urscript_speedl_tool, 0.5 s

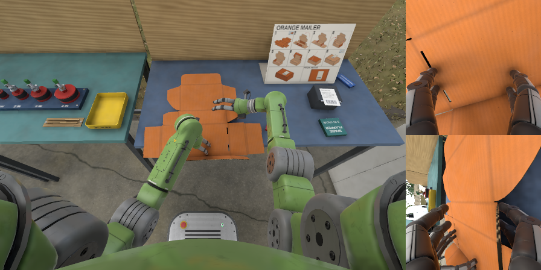R 90 667 524, -76 57 30, 62 78 8, 90, tips 18 -53 147, 18 53 147, -18 54 146, -18 -53 147. L -48 724 366, 0 97 25, 95 8 -31, 126, tips 18 74 146, 18 -74 147, -18 -75 146, -18 74 146. Base. Head 0 60. Camera 1519, 0 87 50, 100 0 0

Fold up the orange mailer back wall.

speedl(in_tool([-0.027, -0.030, -0.002, 0.21, 0.17, -0.39]), a=5) # right
rq_move(72) # right
set_thumb([0.000, 0.000, 0.000]) # right
set_index([0.000, 0.000, 0.000]) # right
set_middle([0.000, -0.004, 0.000]) # right
set_ring([0.000, 0.000, 0.000]) # right
speedl(in_tool([0.000, 0.000, 0.000, -0.01, -0.04, -0.01]), a=5) # left
rq_move(16) # left
set_thumb([0.000, 0.000, 0.000]) # left
set_index([0.000, 0.000, 0.000]) # left
set_middle([0.000, 0.000, 0.000]) # left
set_ring([0.000, 0.000, 0.000]) # left
set_base([0.000, 0.000, 0.000])
set_head([0.00, 0.00])
